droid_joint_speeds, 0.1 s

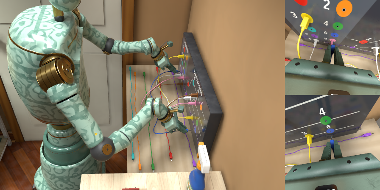R joints 36 32 -44 101 32 -81 -105, 587 -213 75, 71 -4 -70, -7 -100 -2, 11. L joints 43 21 -39 103 41 -97 -112, 604 146 152, 70 -3 -71, -5 -100 -1, 11. Torso joints 328. Base. Camera 257 -1037 1026, 11 74 -66, 99 -12 4

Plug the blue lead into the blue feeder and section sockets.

[0.05, -0.04, -0.01, -0.11, 0.00, 0.06, -0.04, 1.00, 0.07, -0.06, 0.00, -0.17, -0.03, 0.10, -0.08, 1.00, 0.003, 0.000, 0.000, 0.00]
